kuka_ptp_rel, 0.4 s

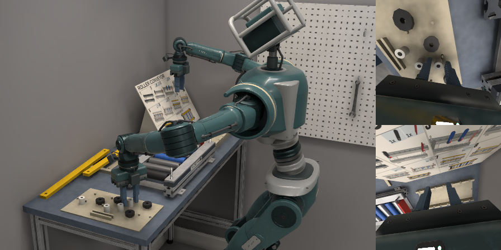R joints 91 48 -74 75 -95 106 27, 540 -342 1020, 0 -1 -100, -2 -100 1, 38. L joints 95 75 -116 109 -96 70 3, 389 385 826, -1 0 -100, -51 -86 0, 32. Torso joints 364. Base. Camera -318 1537 1586, 37 -86 -34, -92 -40 1

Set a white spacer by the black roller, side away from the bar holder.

L: PTP_REL {A1 -0.17, A2 0.15, A3 0.06, A4 -0.27, A5 0.49, A6 -0.32, A7 -0.56}
L: GRIP(0.4)
